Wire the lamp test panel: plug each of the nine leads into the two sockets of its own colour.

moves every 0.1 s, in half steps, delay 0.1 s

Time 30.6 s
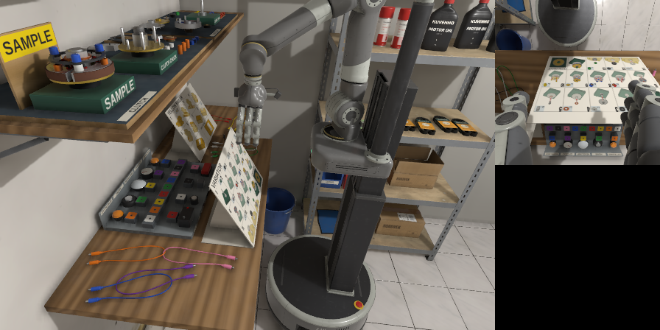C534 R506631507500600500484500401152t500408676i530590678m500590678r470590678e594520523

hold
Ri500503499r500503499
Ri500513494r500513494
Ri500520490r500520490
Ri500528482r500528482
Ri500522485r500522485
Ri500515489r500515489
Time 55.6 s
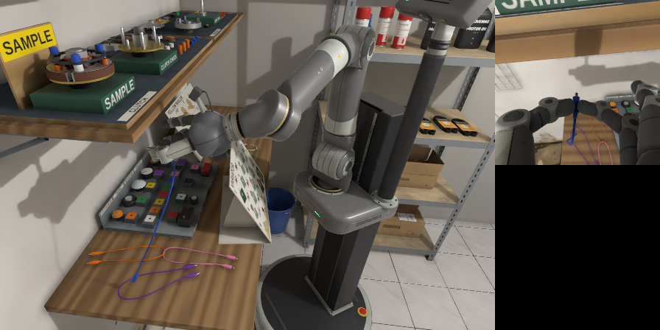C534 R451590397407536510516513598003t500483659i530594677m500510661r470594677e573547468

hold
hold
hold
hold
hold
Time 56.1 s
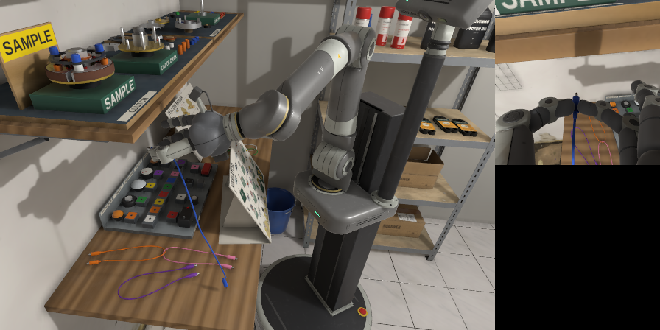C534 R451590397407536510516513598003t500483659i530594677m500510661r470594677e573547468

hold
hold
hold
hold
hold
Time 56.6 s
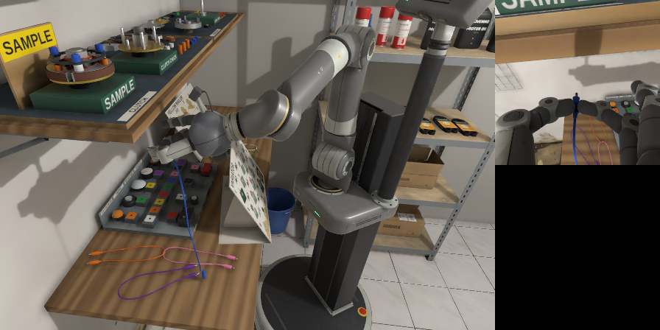C534 R451590397407536510516513598003t500483659i530594677m500510661r470594677e573547468

hold
hold
hold
hold
hold
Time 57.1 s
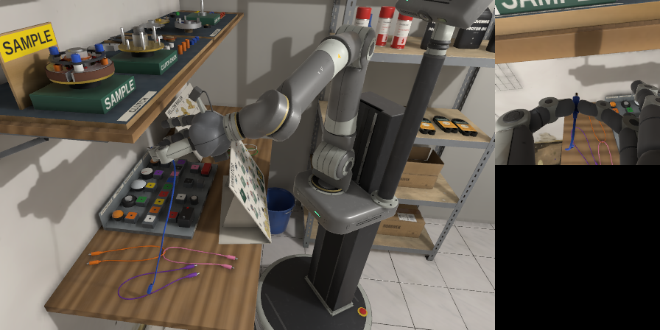C534 R451590397407536510516513598003t500483659i530594677m500510661r470594677e573547468

hold
hold
hold
hold
hold
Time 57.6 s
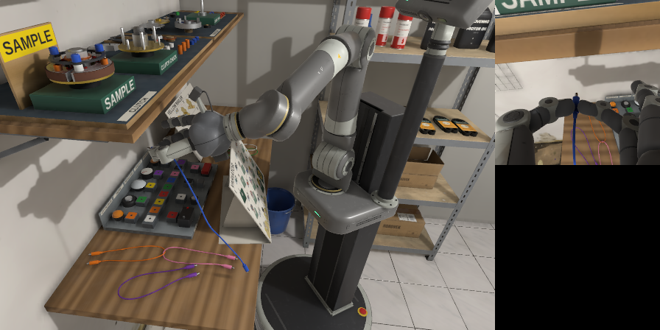C534 R451590397407536510516513598003t500483659i530594677m500510661r470594677e573547468

hold
hold
hold
hold
hold
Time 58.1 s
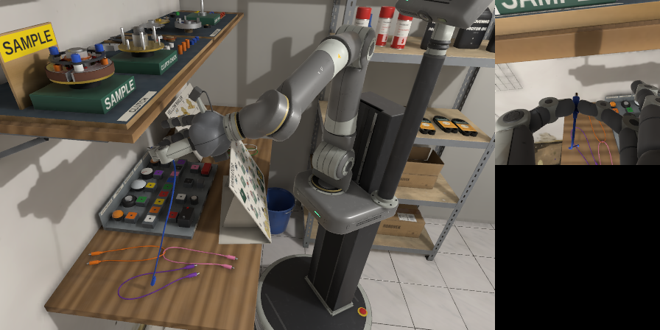C534 R451590397407536510516513598003t500483659i530594677m500510661r470594677e573547468

hold
hold
hold
hold
hold
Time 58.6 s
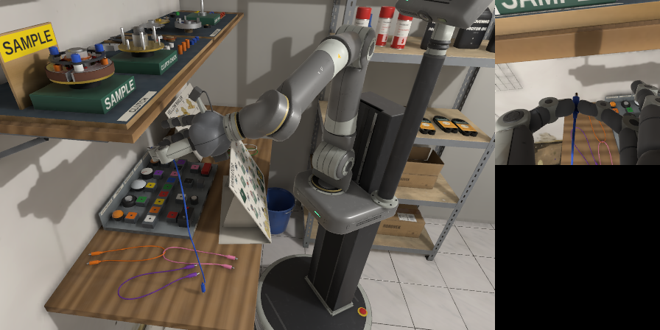C534 R451590397407536510516513598003t500483659i530594677m500510661r470594677e573547468

hold
hold
hold
hold
hold
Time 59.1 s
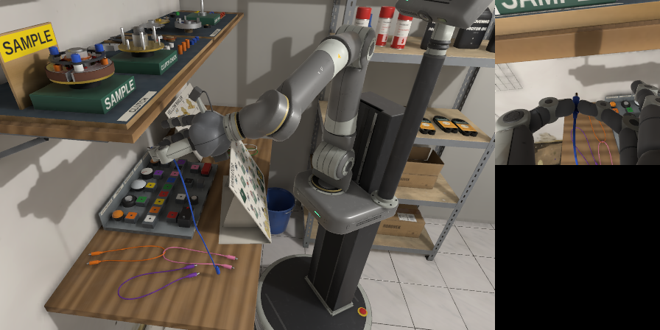C534 R451590397407536510516513598003t500483659i530594677m500510661r470594677e573547468

hold
hold
hold
hold
hold
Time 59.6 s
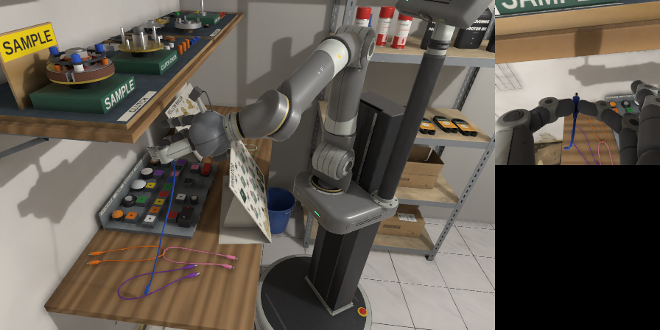C534 R451590397407536510516513598003t500483659i530594677m500510661r470594677e573547468

hold
hold
hold
hold
hold
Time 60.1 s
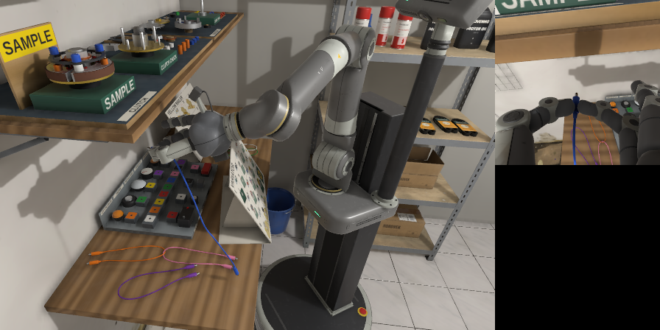C534 R451590397407536510516513598003t500483659i530594677m500510661r470594677e573547468

hold
hold
hold
hold
hold
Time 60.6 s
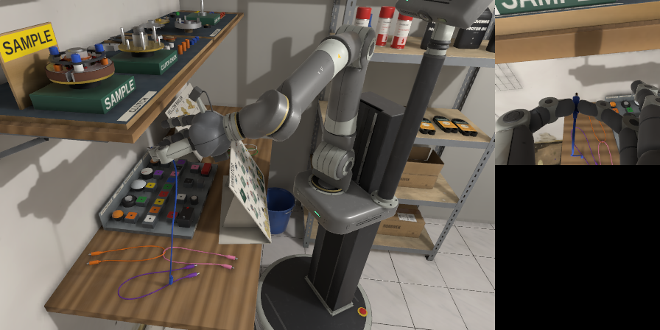C534 R451590397407536510516513598003t500483659i530594677m500510661r470594677e573547468

hold
hold
hold
hold
hold
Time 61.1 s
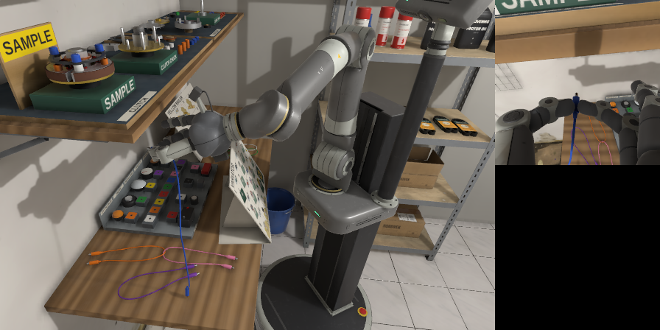C534 R451590397407536510516513598003t500483659i530594677m500510661r470594677e573547468

hold
hold
hold
hold
hold
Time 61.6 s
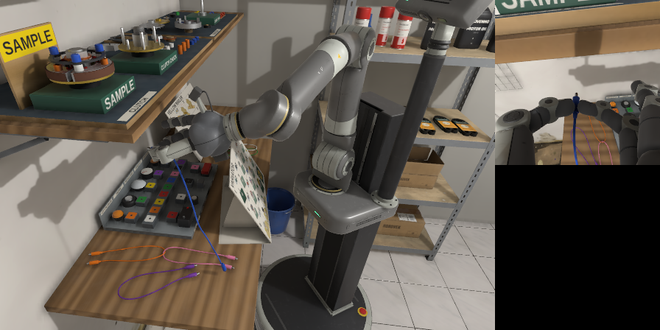C534 R451590397407536510516513598003t500483659i530594677m500510661r470594677e573547468

hold
hold
hold
hold
hold
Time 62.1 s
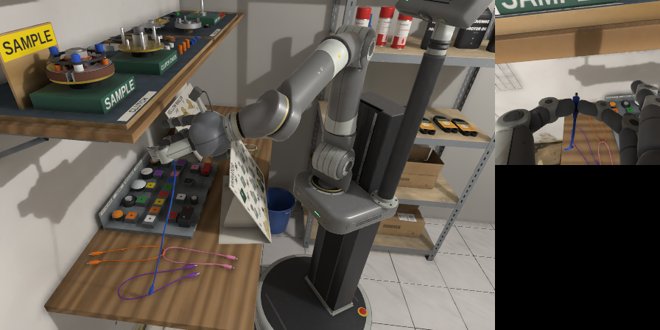C534 R451590397407536510516513598003t500483659i530594677m500510661r470594677e573547468

hold
hold
hold
hold
hold
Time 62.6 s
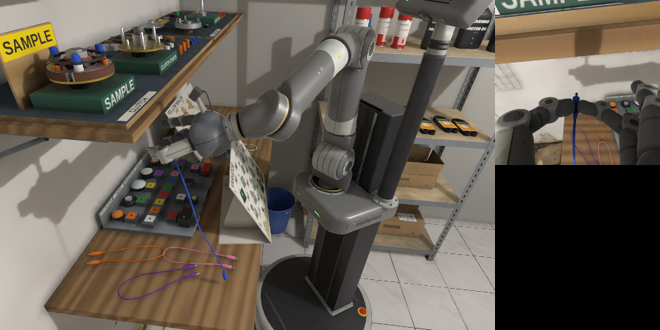C534 R451590397407536510516513598003t500483659i530594677m500510661r470594677e573547468

hold
hold
hold
hold
hold
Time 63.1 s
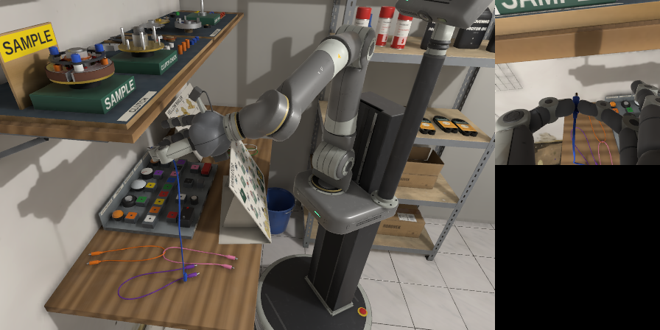C534 R451590397407536510516513598003t500483659i530594677m500510661r470594677e573547468

hold
hold
hold
hold
hold
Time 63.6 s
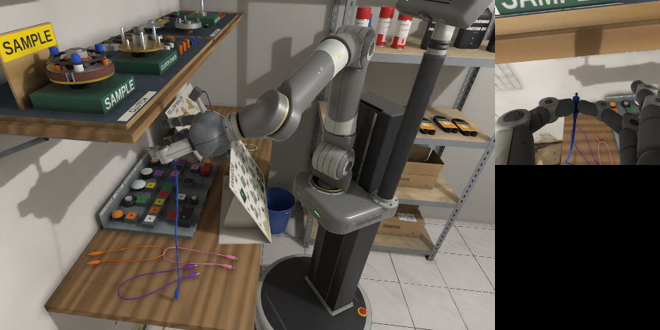C534 R451590397407536510516513598003t500483659i530594677m500510661r470594677e573547468

hold
hold
hold
hold
hold
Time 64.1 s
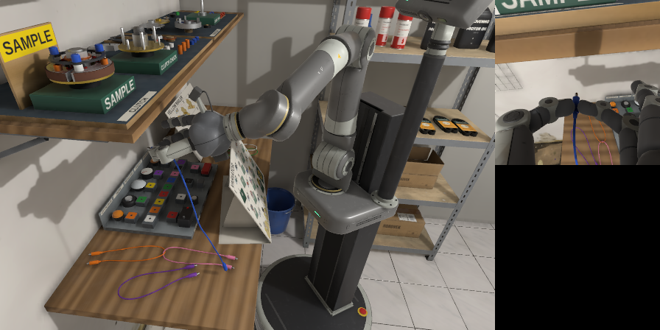C534 R451590397407536510516513598003t500483659i530594677m500510661r470594677e573547468

hold
hold
hold
hold
hold
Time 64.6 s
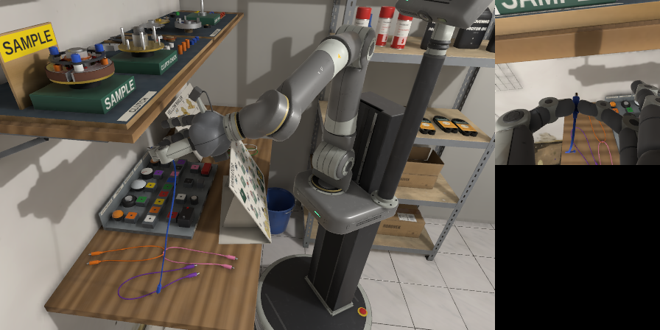C534 R451590397407536510516513598003t500483659i530594677m500510661r470594677e573547468

hold
hold
hold
hold
hold
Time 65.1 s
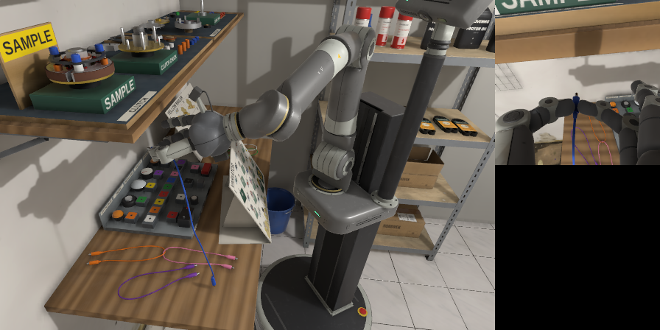C534 R451590397407536510516513598003t500483659i530594677m500510661r470594677e573547468

hold
hold
hold
hold
hold
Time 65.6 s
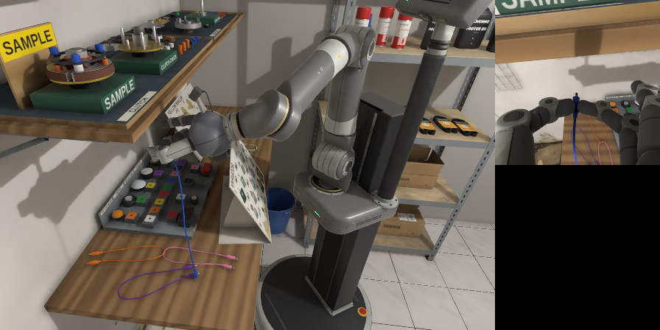C534 R451590397407536510516513598003t500483659i530594677m500510661r470594677e573547468

hold
hold
hold
hold
hold
